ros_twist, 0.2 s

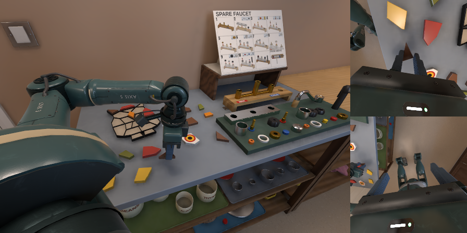R 349 -46 352, 0 0 -100, 0 -100 0, 110. L 330 328 57, -6 9 -99, 67 74 2, 27. Base. Head 45 34. Camera 92 62 435, 58 58 -57, 71 -71 0

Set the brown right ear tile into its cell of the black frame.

right_twist: {linear: {x: 0.000, y: 0.000, z: 0.000}, angular: {x: 0.00, y: 0.00, z: 0.00}}
right_gripper: {position: 0.110}
left_twist: {linear: {x: 0.054, y: 0.139, z: 0.082}, angular: {x: 0.06, y: -0.20, z: 1.63}}
left_gripper: {position: 0.022}
cmd_vel: {linear: {x: 0.000, y: 0.000}, angular: {z: 0.00}}
head: {pan: 0.00, tilt: 0.00}
